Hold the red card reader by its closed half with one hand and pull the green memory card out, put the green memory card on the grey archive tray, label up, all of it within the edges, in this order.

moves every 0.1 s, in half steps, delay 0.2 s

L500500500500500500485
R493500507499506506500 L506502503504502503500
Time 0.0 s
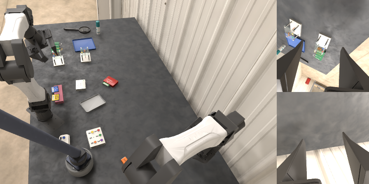C547 R564670338506591541434473570075 L408660444511592537412527460075

R483498520496516514500 L513502508507504505500
R468498546493526525500 L529506512513510510500
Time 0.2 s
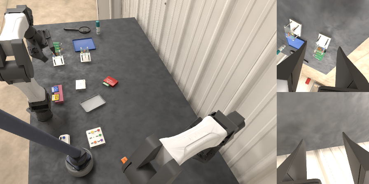C547 R564670339506591541434473570075 L408660444511592537412527460060

R452498572489536537500 L546510516518518513500
R434496600483544548500 L566514517524526515500
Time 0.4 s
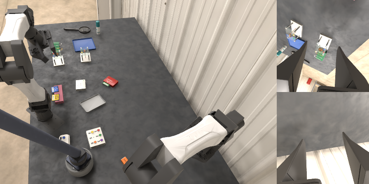C547 R563670340504591540436472571075 L410661444511592538411527463060

R417494624478550556500 L585518516530534518500
R404492642476554561500 L597520515534540519500
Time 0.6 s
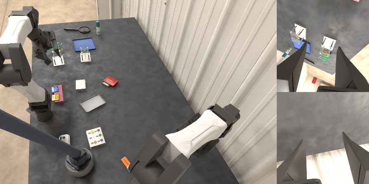C547 R559670346499593538441469575075 L414662444512591540408525469060

R396490653472556561500 L605520516536540519500
R392488657470556560500 L609520517538542517500
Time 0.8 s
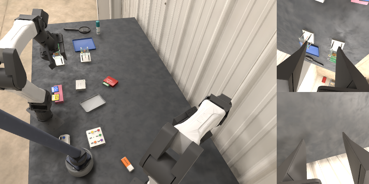C547 R554670355490594534451466580075 L421664444513589544404523482060

R392486659470556560500 L613520515543542514500
R396488657468556558500 L617522514543542512500
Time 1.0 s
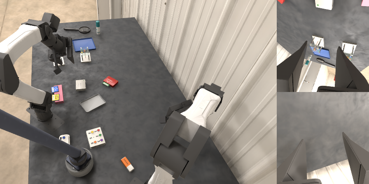C547 R547670367481594529463466586075 L430666443516587547402520497060

R400492656468556556500 L621524514545540510500
R402498658468554554500 L623526515544540506500
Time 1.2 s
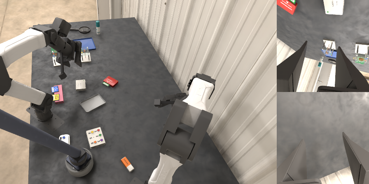C547 R539669379472592526477467592075 L439668442520584551402516512060

R400504660470552555500 L623526513542538504500
R400514660471550553500 L616528510538534499500
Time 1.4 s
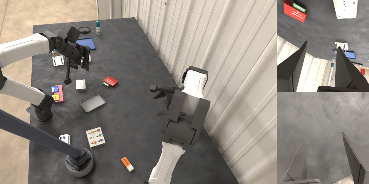C547 R532670391463590523490472595075 L448671441524580555404511527060

R400524658471548551500 L606530504534532499500
R407536651473542547500 L589532500529526498500
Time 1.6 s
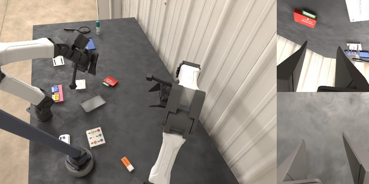C547 R525671402456587522503477597075 L456675440529577557408507538060

R416544640476538543500 L569532497523520497500
R430546618481530536500 L549526499516514498500
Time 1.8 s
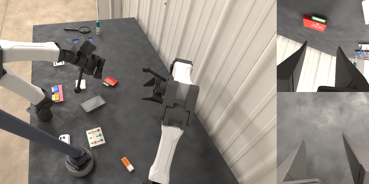C547 R518673414448583521514484598075 L464679438534574559412503547060

R445542591484524530500 L530520500512510500500
R461532563 L518510502
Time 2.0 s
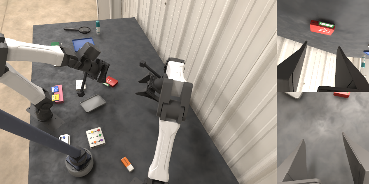C547 R512678424443579521522491597075 L468682437537572559415501552060

R474522541 L510504503
R483512524
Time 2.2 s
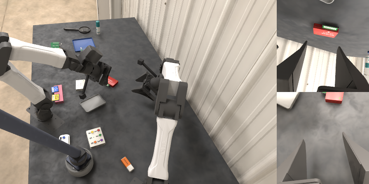C547 R508681430439576521528496596075 L470684436538571559416500554060

hold
hold
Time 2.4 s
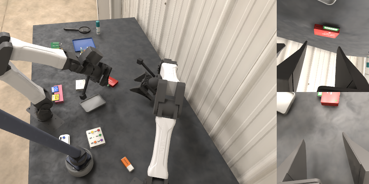C547 R506683433437575521530498595075 L471684436539570560416500555060

hold
L501500506
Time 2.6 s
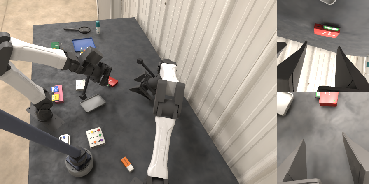C547 R506684434437575521531499595075 L471684436539570560416500555060

L506506515502500498500
L510516528
L513532540500496498500
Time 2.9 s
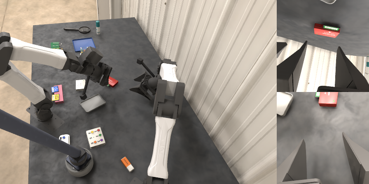C547 R505684434437575521531499595075 L471684436539570560416500555060

L512544548500494500500
L508552543498492500500
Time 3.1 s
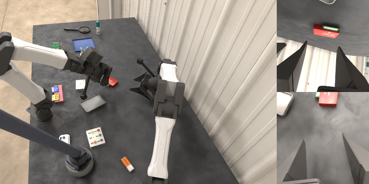C547 R505684434437575521531499595075 L471685438538570561416499554060

L506550533498492502500
L506538519498494500500
